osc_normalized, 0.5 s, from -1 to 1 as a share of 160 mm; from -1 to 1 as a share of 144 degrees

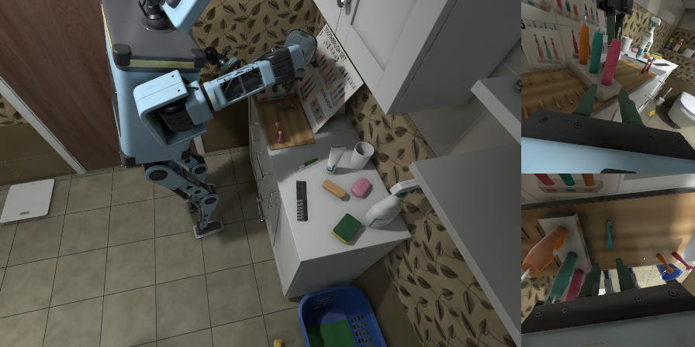R 529 -23 124, -26 1 -97, -5 -100 0, 28. L 408 157 79, 55 -81 -20, -83 -56 0, 40. Base. Camera 11 -904 974, 23 50 -84, 92 -39 1

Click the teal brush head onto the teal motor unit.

[0.020, -0.045, -0.228, 0.004, 0.056, -0.062, 0.49, 0.000, 0.000, 0.000, 0.000, 0.000, 0.000, 0.27, 0.000, 0.000, 0.000]
